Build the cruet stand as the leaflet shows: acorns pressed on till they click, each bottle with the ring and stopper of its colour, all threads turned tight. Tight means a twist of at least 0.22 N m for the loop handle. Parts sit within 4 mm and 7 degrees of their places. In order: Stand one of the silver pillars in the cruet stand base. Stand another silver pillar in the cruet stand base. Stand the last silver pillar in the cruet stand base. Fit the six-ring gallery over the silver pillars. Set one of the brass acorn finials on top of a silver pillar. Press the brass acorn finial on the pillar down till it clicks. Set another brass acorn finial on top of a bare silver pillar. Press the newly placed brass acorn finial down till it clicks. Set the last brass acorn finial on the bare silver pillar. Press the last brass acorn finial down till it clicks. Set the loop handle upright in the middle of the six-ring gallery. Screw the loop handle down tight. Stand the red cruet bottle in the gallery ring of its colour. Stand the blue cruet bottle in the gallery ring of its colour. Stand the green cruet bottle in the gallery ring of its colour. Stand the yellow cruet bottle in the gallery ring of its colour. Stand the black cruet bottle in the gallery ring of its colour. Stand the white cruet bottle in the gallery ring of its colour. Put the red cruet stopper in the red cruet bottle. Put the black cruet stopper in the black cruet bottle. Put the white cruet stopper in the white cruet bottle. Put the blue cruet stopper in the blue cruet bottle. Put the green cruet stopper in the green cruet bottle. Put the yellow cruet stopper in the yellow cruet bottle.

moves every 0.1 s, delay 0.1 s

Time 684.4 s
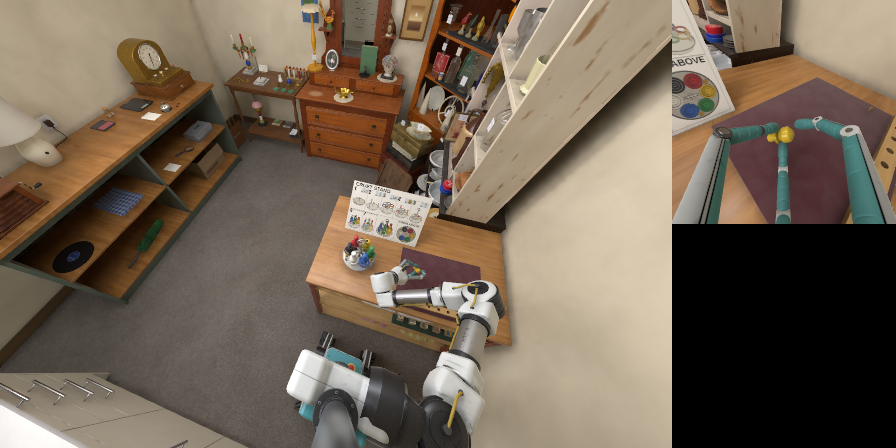C557 R604771364578547541535521409028t500485700i522513699m482509702e611681300

R531510524460475457500e493541489
R530515523461478458500e488540492
R526520520464482461500e482532500
R517521514475488472500
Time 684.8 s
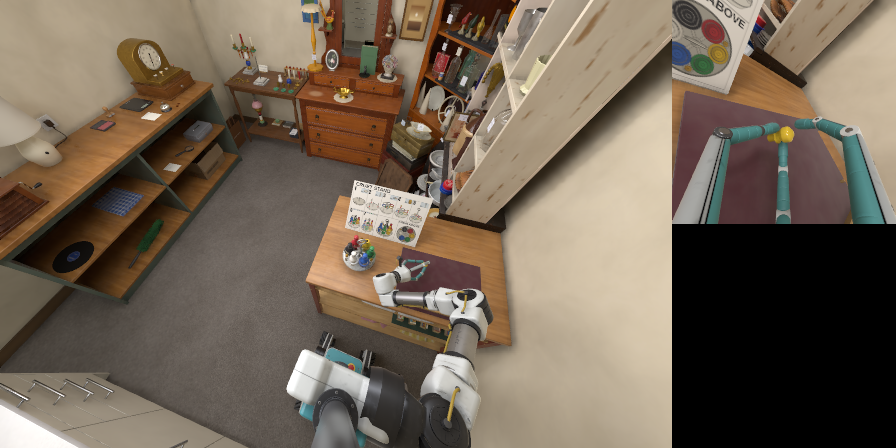C557 R615774373585527546553460425028t500485700i522513699m482509702e607694298

R508518507486493484500
R501511502
hold
hold
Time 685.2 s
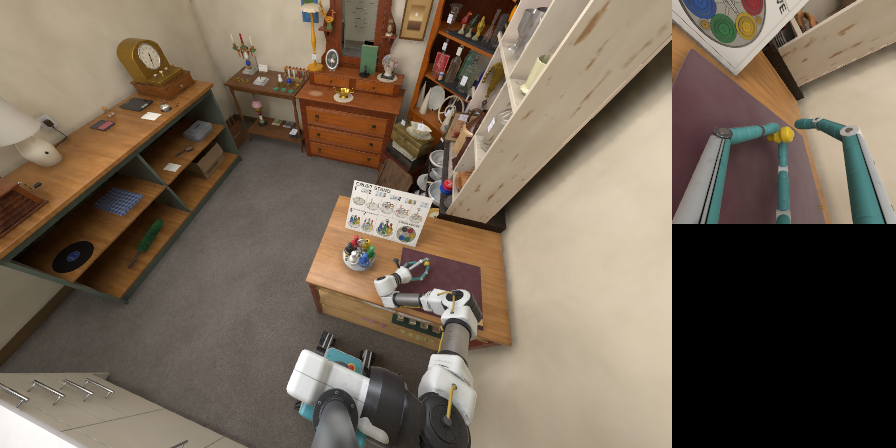C557 R617779375585520548550444434028t500485700i522513699m482509702e603698299

hold
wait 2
R500503499
R500507499
R500509498
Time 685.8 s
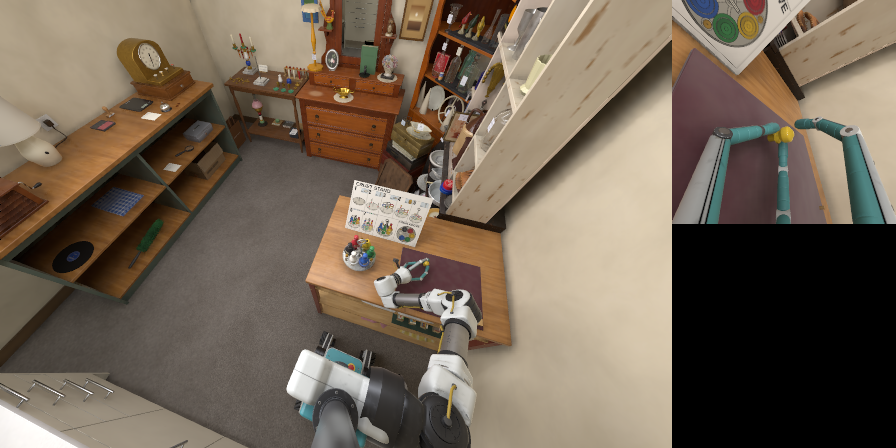C557 R617780374585521548551445434028t500485700i522513699m482509702e602699299

R499508499e498510495
R497505500e499511493
R495503501e499511493
Re499507496
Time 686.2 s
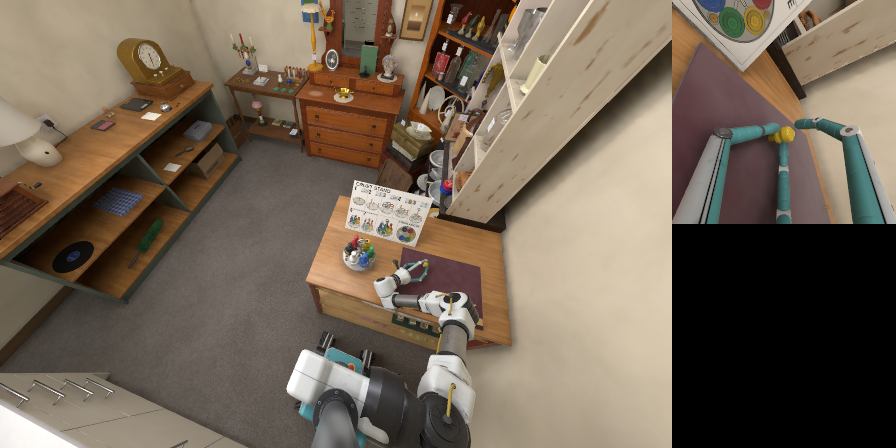C557 R617782375585520548551445434027t500486700i522513699m483510701e602702297

hold
hold
R497500500
R496500501
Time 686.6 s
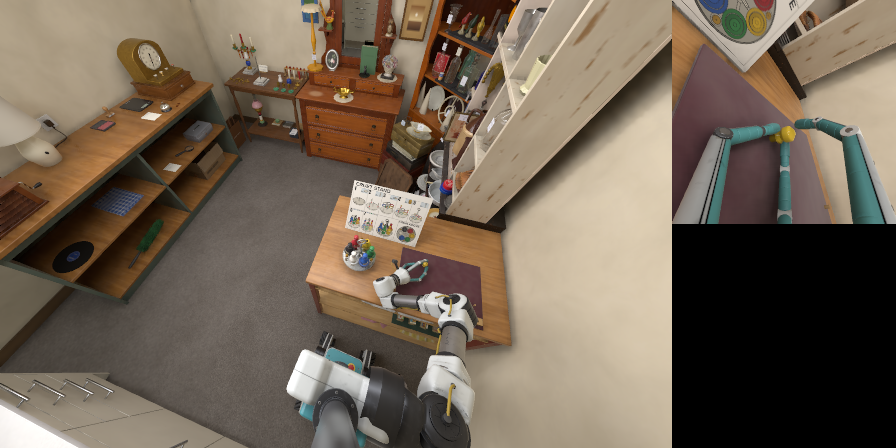C557 R616783375585520548550445434027t500486700i522513699m483511701e601703297

hold
hold
hold
hold
Rt500501500m504493498
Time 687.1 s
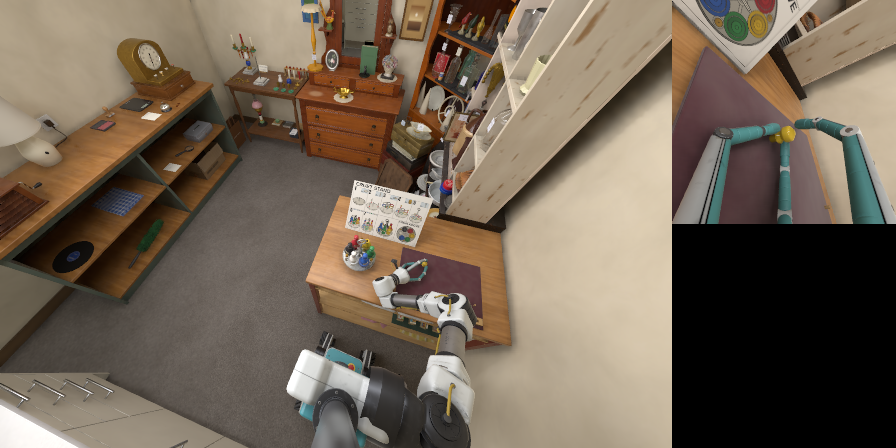C557 R616783375585520548551445434027t500486700i522513699m483511701e601703297

Rt500501500m500500501
Rt500499500i501501500m499500500
Rt500499500i502501500m498500500
Rt500498500i503502500m498500499
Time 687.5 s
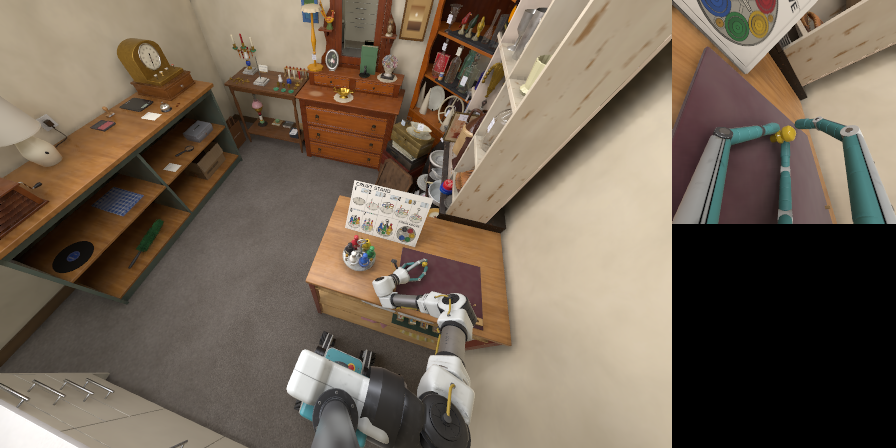C557 R616783375585521548551445434030t500485700i523513699m482513702e601703297

Rt500497500i503502500m497501500
Rt500487499i507504500m493503499
Rt500486499i505503500m495502498
Rt500487499i502501500m497500498
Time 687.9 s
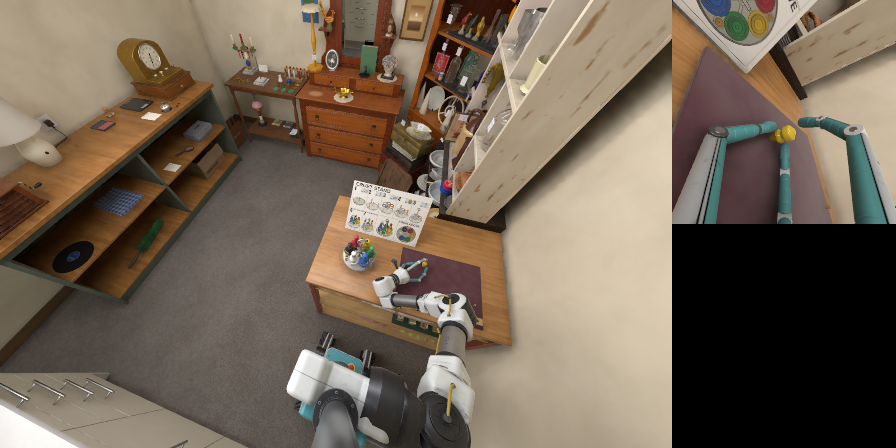C557 R616783376585521548551445434045t500475699i529517700m476515701e601703297

Rt500492500i498499500m500499499
R497500499i496498500
R494500498i496498500
R491498496t500498500i496498500
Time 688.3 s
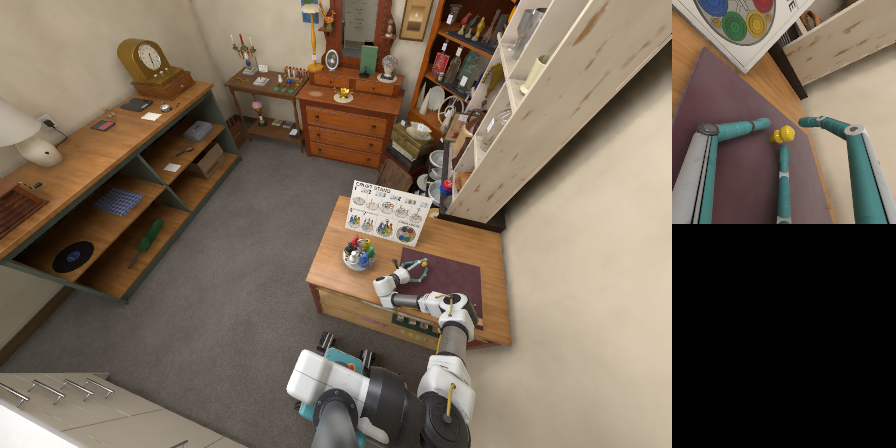C557 R616782375585521548551445434047t500469699i526515700m476514700e602702297

R487496494499500499500t500500501i497498500
R484493492t500501501
R482489490t500502500
R483489491t500504500
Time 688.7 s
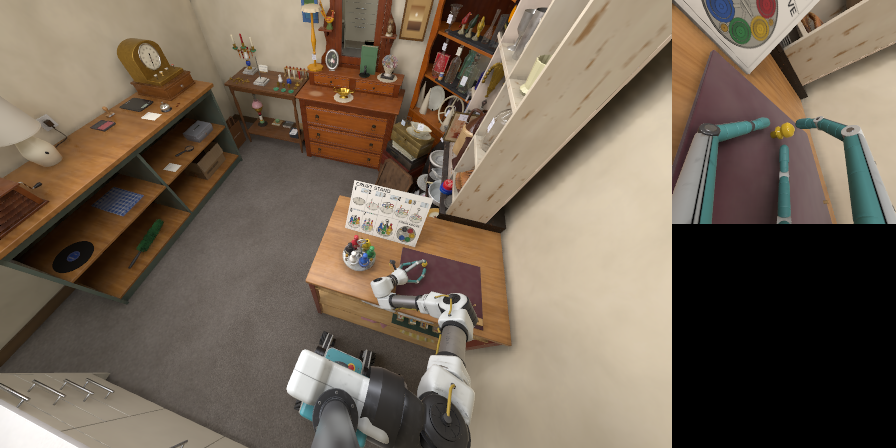C557 R611781373585522548551445434044t500469700i523513699m476514700e601702297

R489491494
hold
Rt500501500
hold
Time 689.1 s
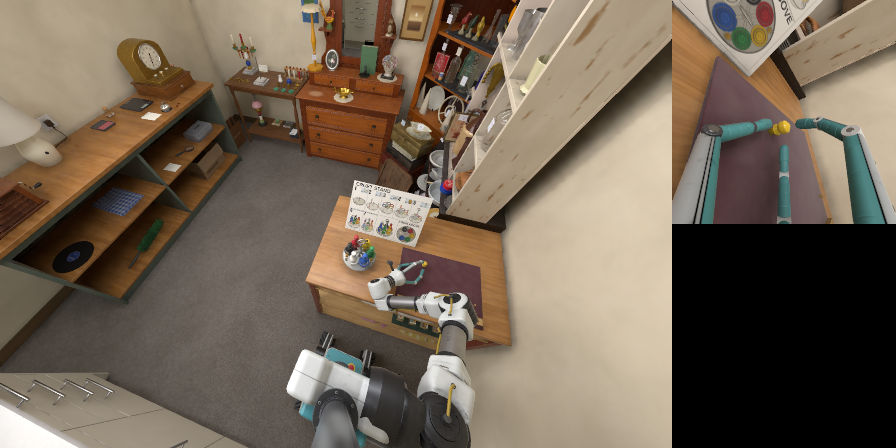C557 R609779372585521548551444434042t500473700i523513699m476514700e601702298

hold
R501492500503503514500t500502500i499499500m501499500
R503486501506507528500t500506498i493496498m507496498
R507479503508511539500t500503500i498499500m502499500
R508480504508513542500t500504499i496498499m505497499
